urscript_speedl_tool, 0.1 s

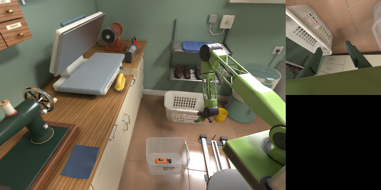R 515 1048 1012, -15 85 51, -47 39 -79, 72. Base. Camera 1473, 0 61 80, 100 0 0

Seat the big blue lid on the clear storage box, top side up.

speedl(in_tool([0.000, 0.000, 0.000, 0.00, 0.00, 0.00]), a=5)
rq_move(80)
set_base([0.000, 0.000, -0.29])
